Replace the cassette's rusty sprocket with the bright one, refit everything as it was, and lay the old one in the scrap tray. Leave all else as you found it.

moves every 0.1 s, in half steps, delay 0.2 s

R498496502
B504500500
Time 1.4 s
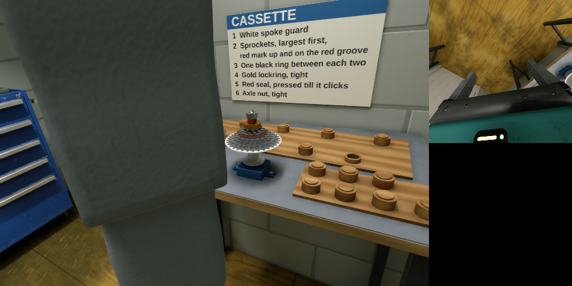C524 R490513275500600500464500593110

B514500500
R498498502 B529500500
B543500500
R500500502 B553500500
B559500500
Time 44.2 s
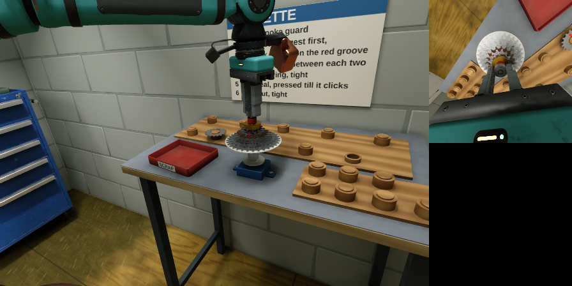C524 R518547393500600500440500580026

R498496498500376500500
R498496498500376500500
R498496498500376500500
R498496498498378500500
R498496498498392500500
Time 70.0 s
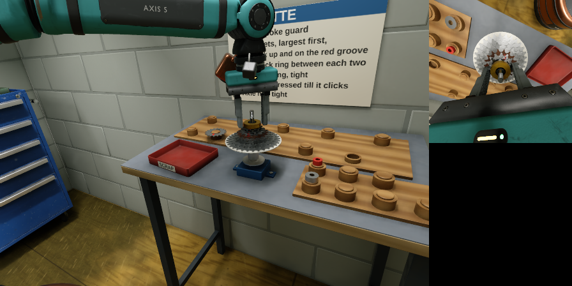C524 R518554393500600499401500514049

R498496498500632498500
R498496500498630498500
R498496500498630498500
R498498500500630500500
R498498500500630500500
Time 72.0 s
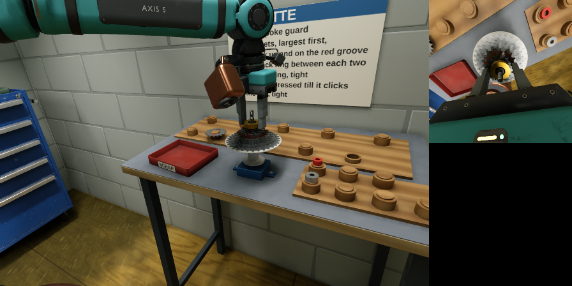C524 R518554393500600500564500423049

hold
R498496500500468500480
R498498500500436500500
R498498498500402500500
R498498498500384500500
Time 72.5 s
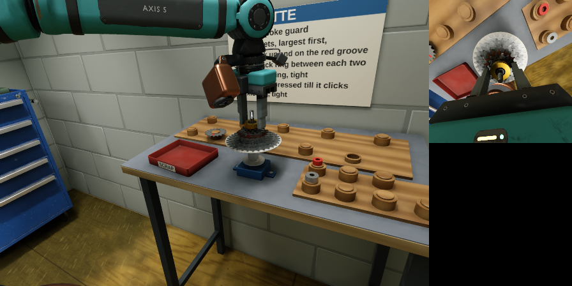C524 R518554393500600500570500428040

R498498498500374500500
R498498498500370500500
R498498498500370500500
R498496498500368500500
R498498498500370500500
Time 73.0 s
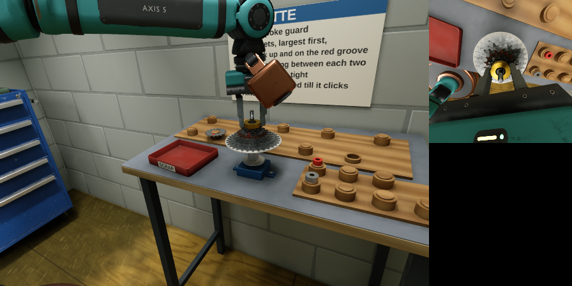C524 R518554393500600500599500514040

R498498498500370500500
R498498498500370500500
R498498498500368500500
R498498498500368500500
R498498498500370500500
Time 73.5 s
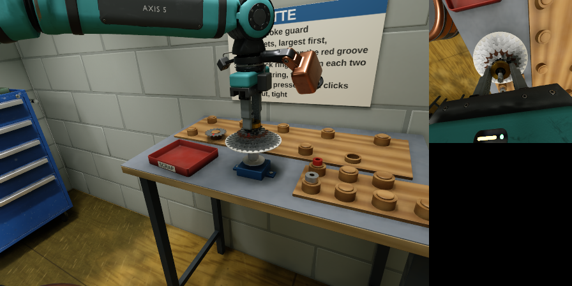C524 R518554393500600500539500592040

R498498498500370500500
R498498498500370500500
R498498498500370498500
R498498498500370498500
R498498500500370500500
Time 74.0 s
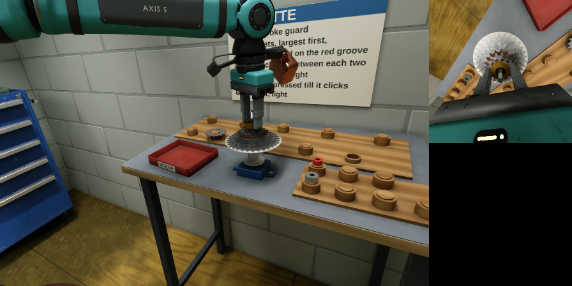C524 R518554393500600500440500580040

R498498500498368500500
R498498500500368500500
R498498500500370500500
R498498500500370500500
R498498500500370500500
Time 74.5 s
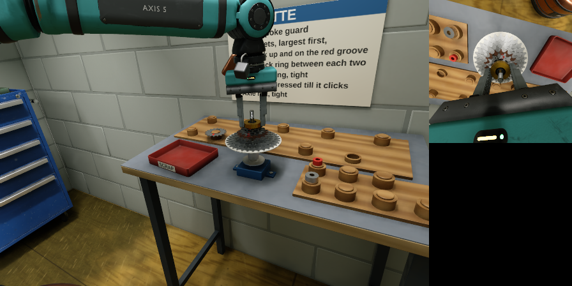C524 R518554393500600500401500489039

R498498500500370500500
R498498500500370500500
R498498500500370500500
R498498500500382500500
R498498498500400500500
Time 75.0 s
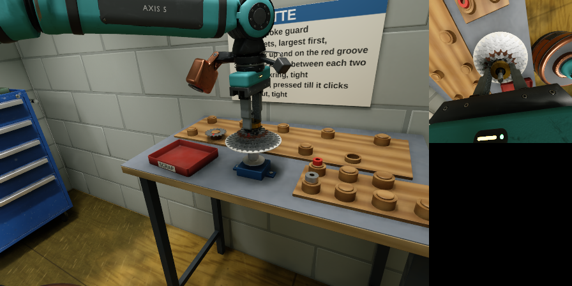C524 R518554393500600500458500409039

R498498498500434500500
hold
hold
hold
R498498500500530500510
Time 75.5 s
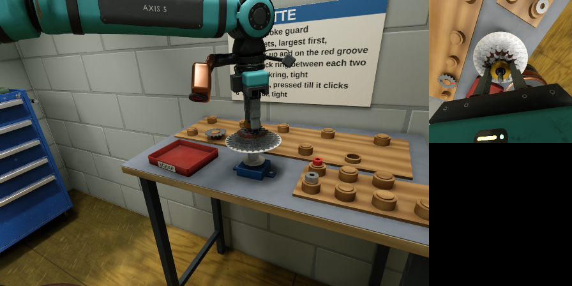C524 R518554393500600500515500401039

R498498500500562500500
R498498500500598500500
R498496498500616500500
R498496498500626500500
R498496500502630500500
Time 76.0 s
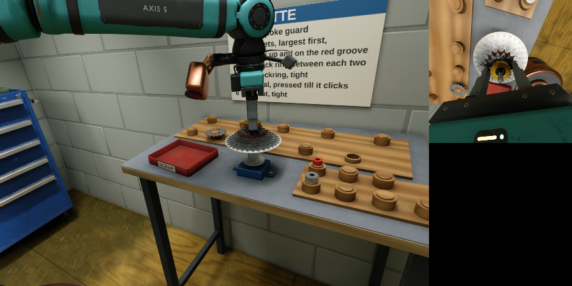C524 R518554393500600500474500404049

R498498500502630500500
R498498500500632498500
R498498498500630500500
R498498500500630500500
R498498498502630500500
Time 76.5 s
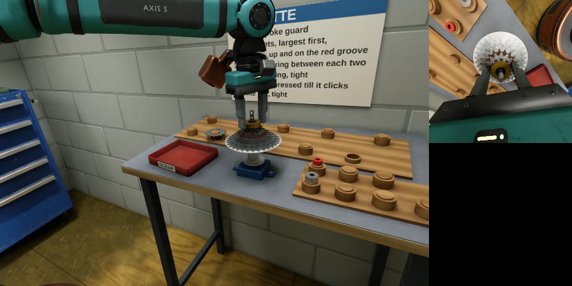C524 R518554393500600500404500473049

R498498500500630498500
R496496500500630498500
R498496500500630498500
R498498500500630500500
R498498500500630500500
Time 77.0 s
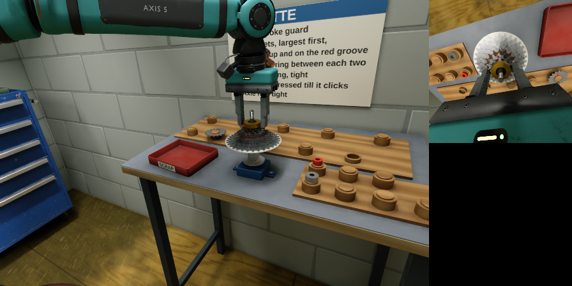C524 R518554393500600500427500569049

R498498500500630500500
R498496500500630500500
R498498498500630500500
R498498500498630500500
R498498500498630500500
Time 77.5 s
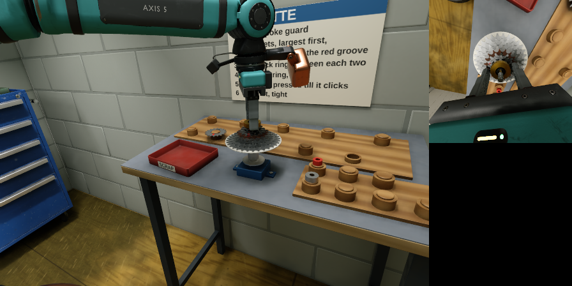C524 R518554393500600501522499598049

R498496500498630500500
R498498498500632500500
R498498498500632500500
R498498500500630500500
R498496500500630500500
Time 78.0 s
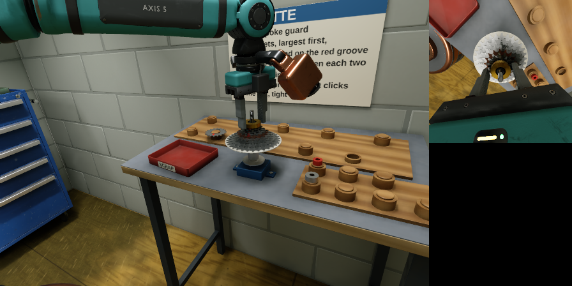C524 R518554393500600500595500530049

R498498500500628500500
R498498500500618500500
R500498500500600502500
R500496500500566502500
hold
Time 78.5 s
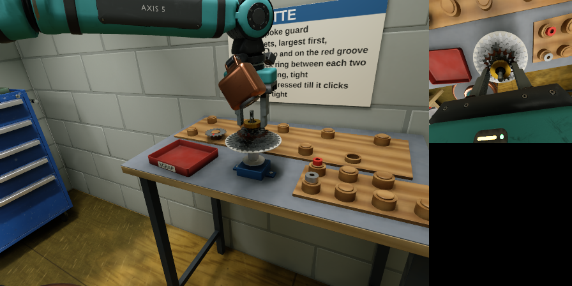C524 R518554393501600500578500437049

R498498500500508500500
hold
hold
R498498498500468500480
R498498498500436500500
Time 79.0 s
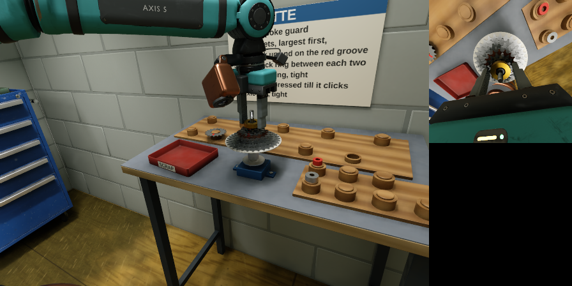C524 R518554393500600500562500422049

R498498498500402500500
R498498498500384500500
R498496498500374500500
R498496498500370500500
R498496498500370500500
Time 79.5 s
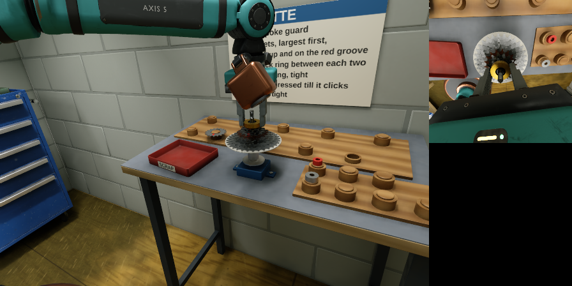C524 R518554394500600500599500483040

R498496498500368500500
R498496498500370500500
R498496498500370500500
R498496498500370500500
R498496498500368500500
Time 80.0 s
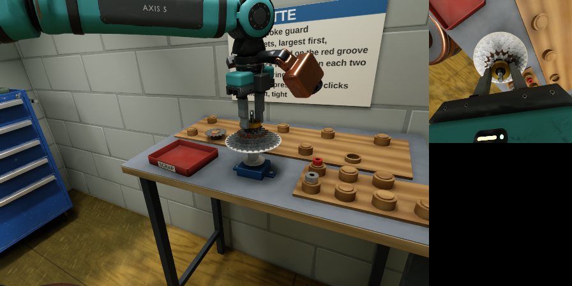C524 R518554393500600500565500576040

R498496498500368500500
R498496498500370500500
R498496498500370500500
R498496498500370500500
R498498498500370500500
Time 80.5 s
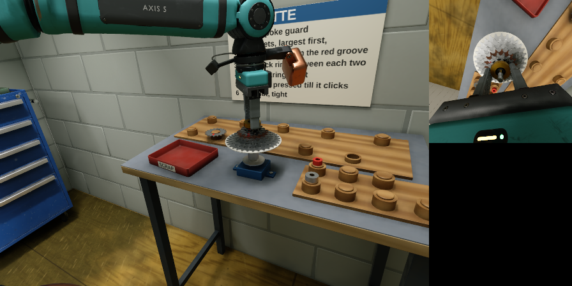C524 R518554393500600500468500595040

R498496498500370500500
R498496500500370500500
R498496500500370500500
R498496500500370500500
R498496500500368500500
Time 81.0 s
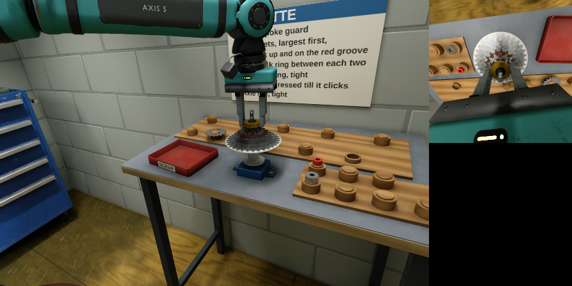C524 R518554393500600500402500521040

R498498500500368500500
R498498500500370500500
R498496500500370500500
R498496500500370500500
R498496500500370500500
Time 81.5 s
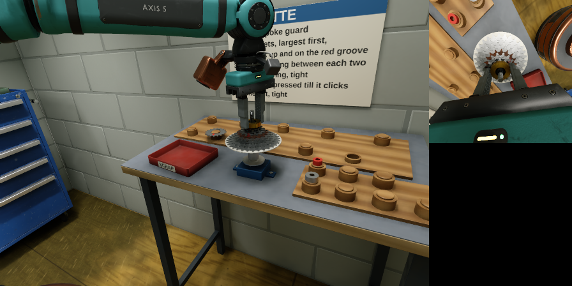C524 R518554393500600500432500426040

R498496500500382500500
R498498500500400500500
R498498498500434500500
hold
hold
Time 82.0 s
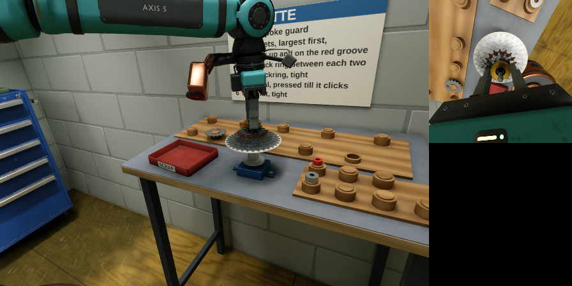C524 R518554393500600500512500401040

hold
R498498500500526500510
R498498500500558500500
R498498500500592500500
R498496500500610500500
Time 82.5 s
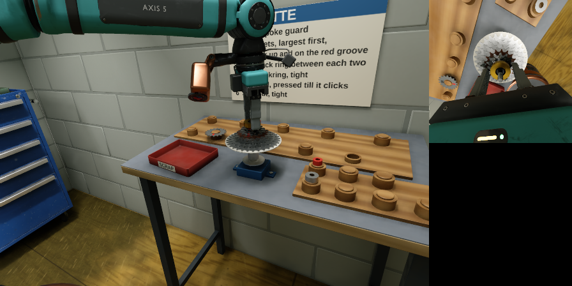C524 R518554393500600500501500400050

R498496498500620500500
R498496498500624500500
R498498498502626500500
R498498500502626500500
R498498500500624500500
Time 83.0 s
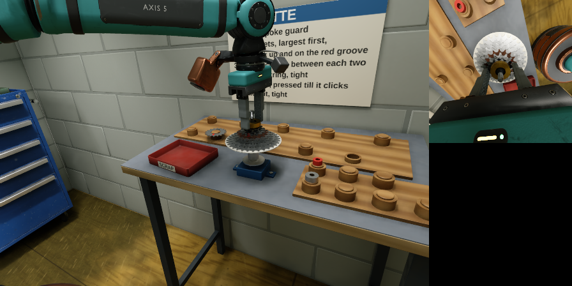C524 R518554393500600500420500440050

R498498500500624500500
R498498500500624498500
R496498500500626498500
R496496500500624498500
R498498500500624500500
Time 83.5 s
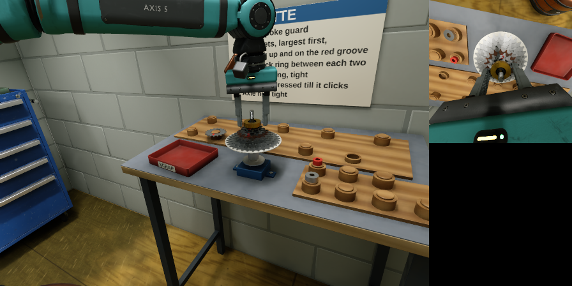C524 R518554393500600500406500534050

R498498498500624500500
R498498498500626500500
R498496500500626498500
R498496500500622498500
R498498500500608498500
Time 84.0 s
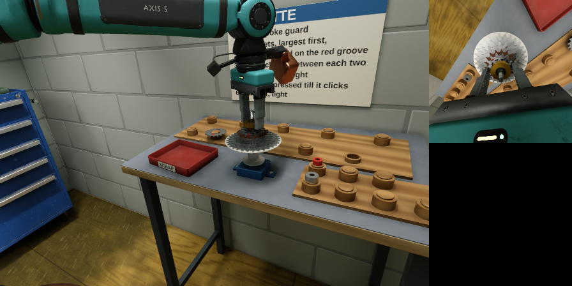C524 R518554393499600500477500597050

R498498500500586500500
R498498500500552500500
R498498500500524500500
hold
hold
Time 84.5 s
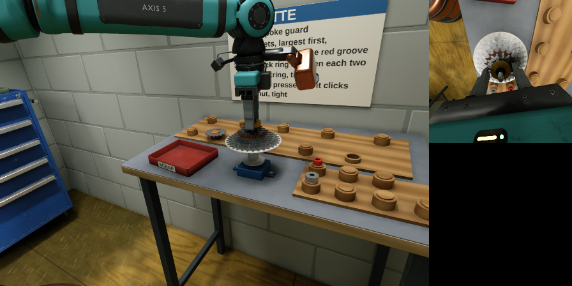C524 R518554393500600501536500593050

hold
R500496500498470500480
R500496500498440500500
R498498500500404500500
R498498498500384500500
R498496498500372500500
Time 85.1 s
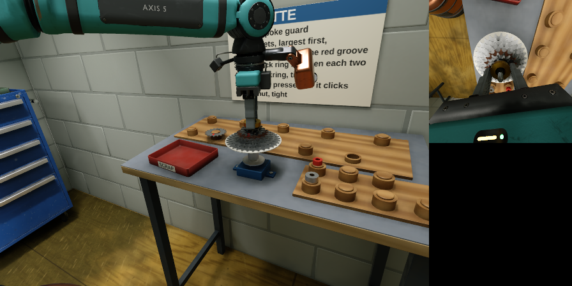C524 R518554393500600500515500599040

R498496498500370500500
R498496500500370500500
R498498500500370500500
R498498500500370500500
R498496500500370500500
